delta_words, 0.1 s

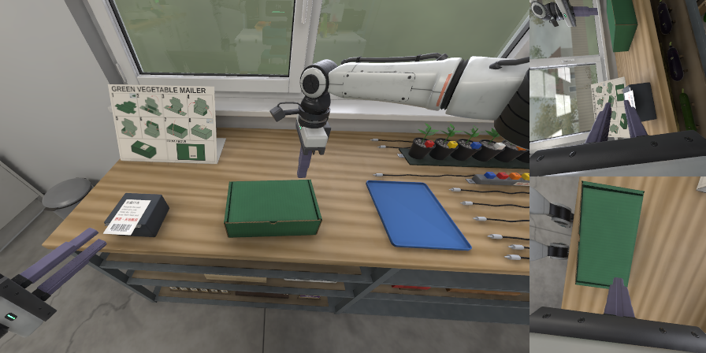R 109 394 408, 0 100 0, -3 0 100, 0. L -393 416 210, 34 16 93, -1 99 -16, 30. Base. Head 0 45. Camera 544, 0 71 71, 100 0 0

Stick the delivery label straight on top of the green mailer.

R down 1 tipaway 0 L left 4 down 33 away 7 tipaway 0 B500500500 E501500
